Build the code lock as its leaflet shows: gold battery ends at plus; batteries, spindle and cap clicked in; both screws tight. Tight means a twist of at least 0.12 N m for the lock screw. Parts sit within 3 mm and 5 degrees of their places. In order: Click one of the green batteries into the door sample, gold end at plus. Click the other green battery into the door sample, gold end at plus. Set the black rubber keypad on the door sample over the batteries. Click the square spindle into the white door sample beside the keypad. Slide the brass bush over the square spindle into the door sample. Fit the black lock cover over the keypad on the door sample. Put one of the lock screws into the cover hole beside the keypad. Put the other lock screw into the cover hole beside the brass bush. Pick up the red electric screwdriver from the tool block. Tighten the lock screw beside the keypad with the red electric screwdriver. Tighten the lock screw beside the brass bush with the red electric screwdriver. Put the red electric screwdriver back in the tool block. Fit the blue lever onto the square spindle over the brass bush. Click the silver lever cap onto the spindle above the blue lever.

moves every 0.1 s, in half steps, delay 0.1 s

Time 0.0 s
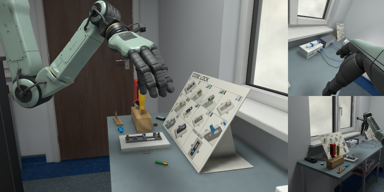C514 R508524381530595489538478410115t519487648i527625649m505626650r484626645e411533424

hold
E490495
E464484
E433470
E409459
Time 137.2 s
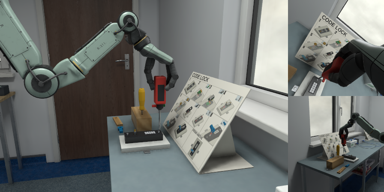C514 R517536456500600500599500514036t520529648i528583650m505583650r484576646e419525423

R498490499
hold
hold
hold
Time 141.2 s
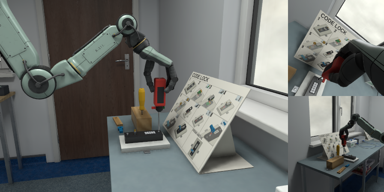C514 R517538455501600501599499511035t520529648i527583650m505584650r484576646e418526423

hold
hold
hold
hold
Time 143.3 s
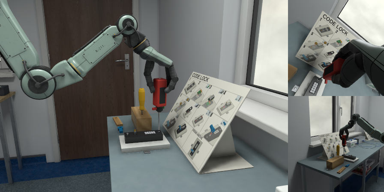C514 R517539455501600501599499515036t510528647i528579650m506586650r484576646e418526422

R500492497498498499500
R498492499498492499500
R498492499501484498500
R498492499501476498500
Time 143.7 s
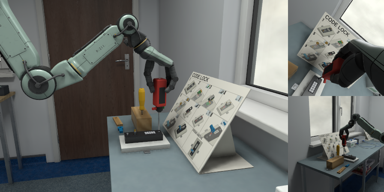C514 R517538455500600501597500522036t515527648i528580650m506585650r484576646e418526422

R500492500500474497500
R499492502498472499500t519540485i499478492m499485494
R499492502500472500500
R499492502501474498500t513539486i499476492m500488495
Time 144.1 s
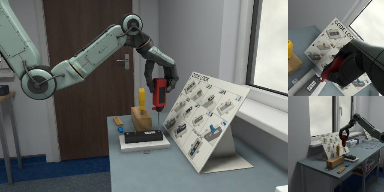C514 R517538455500600501589500545035t525528648i527583650m504582650r484576646e420525420

R497492500501478498500
R497492500500484500500t506537486i499474492m501490496
R497492500500492500500t503537487
hold
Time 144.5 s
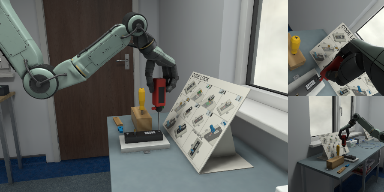C514 R517538455500600501580499559034t531529648i527584650m504580649r484576646e422524418

R497490500t500536487
R498486499
R496476499t499536487
R490474497502504501500t498536488
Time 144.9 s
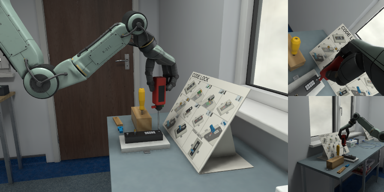C514 R517536455501600501580499559034t531529648i526584651m504580649r484576646e423524418

R471478496501512498500t497536488
R449482492501522498500
R421480489500534500500t497536487
R405474487500542500500
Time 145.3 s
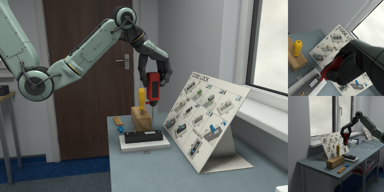C514 R509532454502600502587497549034t528529649i526584651m504581649r484576646e418526418

R402478485499540502500t497536487
R411490486499536504500
R434510488499528504500t497536487m502489496
R457526491498520503500
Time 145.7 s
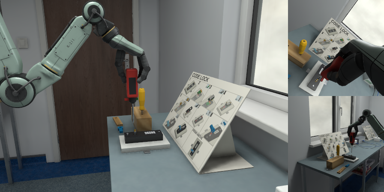C514 R489529451502600502598498522035t525529649i527584651m504582650r484576646e402531418

R478528496499510502500
R493522500
R500512500t499536487m501487495
hold
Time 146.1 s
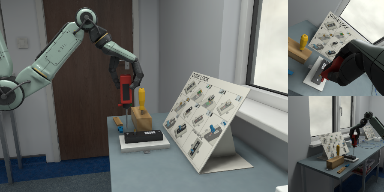C514 R485534450501600501599498515035t523529648i527584651m505583650r484576646e394533416

hold
hold
R502500491t499535487m501486495
R505502484
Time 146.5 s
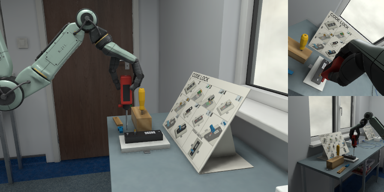C514 R485535450501600501599499515035t522529648i527584651m505584650r484576646e394533416

R504504488
R502504497
hold
R499502502
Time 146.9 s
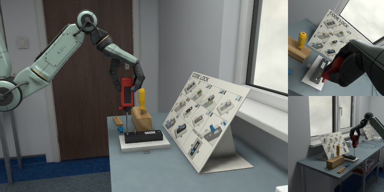C514 R486536448501600501599499515036t519529648i527583650m505584650r484576646e393533415

R499504502
R498504499
R498504499
R500504500
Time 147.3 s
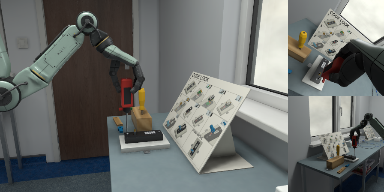C514 R485537448501600501599498515036t519529648i527583650m505584650r484576646e392533415

R500506500t503537487i500476492
R500506500499502502500
R500508500
R500510500
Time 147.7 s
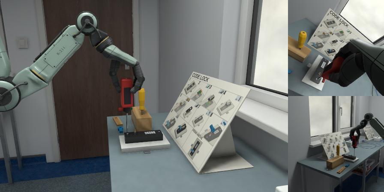C514 R485537448501600501599499514036t518529648i528582650m505584650r484576646e392533415

R498512499
R498514499
R500514500t505537487
R500516500
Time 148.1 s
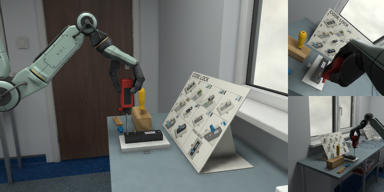C514 R485537448501600501599498514036t517529648i528582650m505585650r484576646e392533415

hold
hold
Rt507537488i498477493m500485495
hold
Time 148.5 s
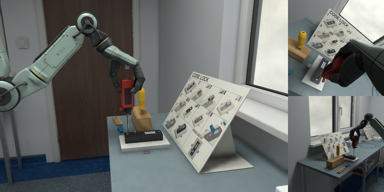C514 R486537448502600501599498515036t517528648i528582650m505584650r484576646e392533415

hold
hold
R500514500500502500500
hold
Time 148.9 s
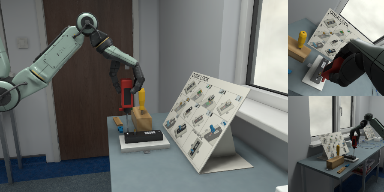C514 R486537448502600501599498514036t519528648i527582650m505584650r484576646e392533415

R498514499
hold
R500514500
hold
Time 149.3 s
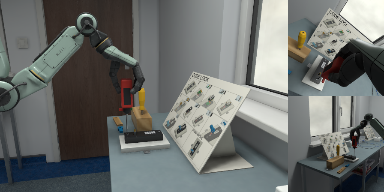C514 R485538448502600501599498514036t520528648i527582650m505584650r484576646e392533414

R498512499
hold
R498512499499502502500
hold
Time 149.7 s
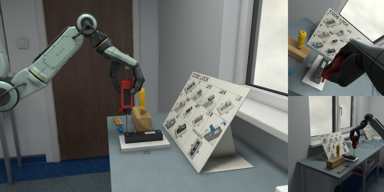C514 R485538448502600501599498514036t520528648i527582650m505584650r484576646e391533414

hold
hold
hold
hold
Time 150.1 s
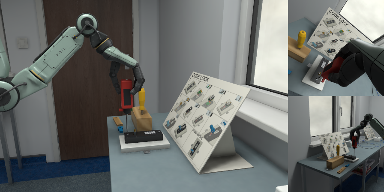C514 R485538448502600501599498513036t520528648i527582650m505584650r484576646e391533414

R500512500
hold
R498512499
hold
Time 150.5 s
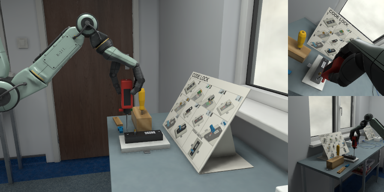C514 R486538448502600501599498513036t520528648i527582650m505584650r484576646e391533414

R498512499499502502500
hold
hold
hold
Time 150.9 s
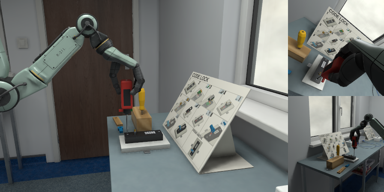C514 R485539448501600501599499512036t520528648i527582650m505584650r484576646e391533414

hold
hold
R500510500500502500500
hold
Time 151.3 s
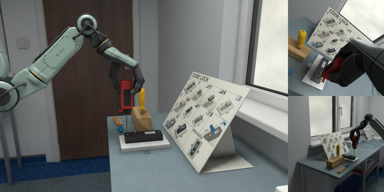C514 R485539448501600501599498513036t518528648i527582650m505584650r484576646e391533414

hold
R503500500500500500500
R503498500t514539487i499480494m500485496
hold
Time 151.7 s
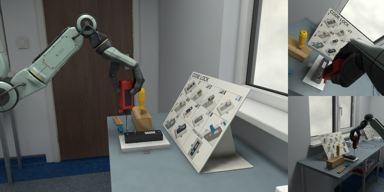C514 R485538449502600502599498514036t509527648i528578650m506585650r484576646e391533414

R502500497t520540487i499483494
Rt521540487m499484495
hold
R501496496t522540486
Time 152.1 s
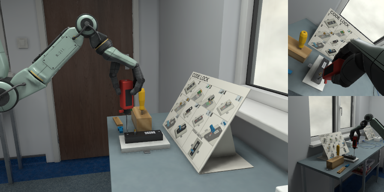C514 R485538449502600502599498515036t509527648i528578650m506586650r484576646e391533414

R500492493t523541486
R500492493500500500500
R502492494500492500500t522541486
R502492497500482500500
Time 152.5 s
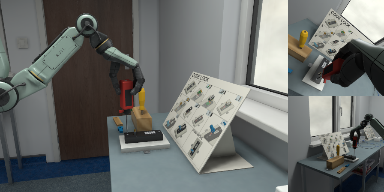C514 R485538448501600502598498518036t513527648i529579650m506586650r484576646e391533414

R502492497500476500500t521541485i498480493
R503492500500474500500
R502490501498472499500
R502490501501472498500t514541485m500488496
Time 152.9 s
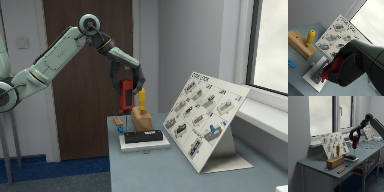C514 R486538447501600502592499539036t522527649i528581650m505583650r484576646e392533413

R502490501501472498500
R500490500500476500500t508539485i498476492
R500490500500482500500t504538486
R499490502500490500500
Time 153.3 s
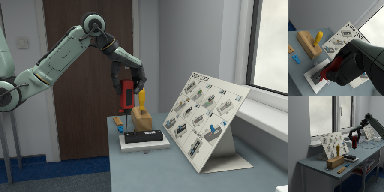C514 R486538448501600502582499558034t529529649i526583650m504581650r484576646e395533413

Rt501537487m501492497
R497494498502500501500t499537487i501474492
R498496499t497537487
R500488500
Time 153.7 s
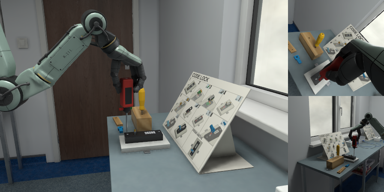C514 R486537448501600502580498560034t530529648i526584650m504580650r484576646e397532413

R500478507t496537487
R497476525500504503500
R493480547498508506500
R491484576498512509500t498536487m501489496
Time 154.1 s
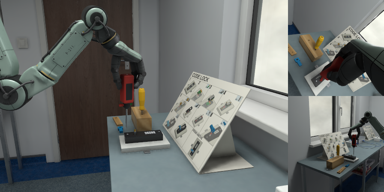C514 R486533451499600502581499558035t526529649i526584650m504582650r484576646e400532414

R490486597498516509500
R494484612500518507500
R496482619498520506500
R504482622498522503500t499536487
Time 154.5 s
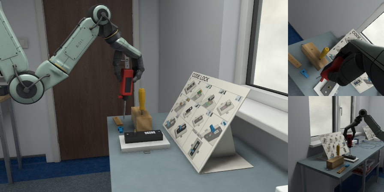C514 R484530473493600501588505548035t524529648i526584650m504583650r484576646e406530423

R510484622500522500500
R520484617498522496500
R532486608498522493500t499536487
R539488589498520489500
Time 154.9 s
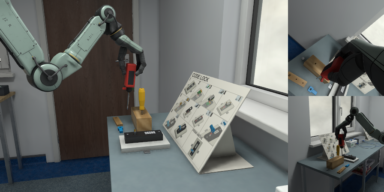C514 R488527500493600500595506532035t523529648i526584650m504583650r484576646e414524439

R542494568500516487500
R537500545501512488500
R528506526502508491500
R514514511t499536487m501486495
